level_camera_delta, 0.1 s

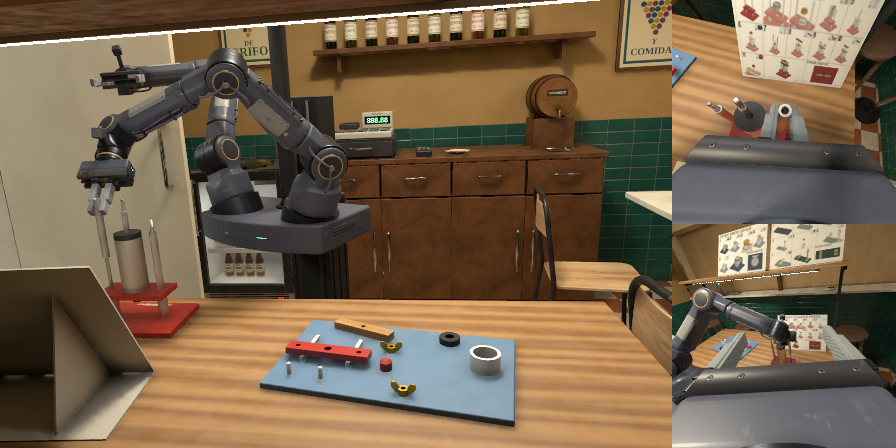R -622 -68 1494, 20 7 -98, -98 3 -20, 110. L -536 217 1090, -1 69 -72, -100 0 0, 15. Base. Camera 491, -1 25 97, 100 5 0

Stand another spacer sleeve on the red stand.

R500500500500500500500 L501540500500500500485 B500500500
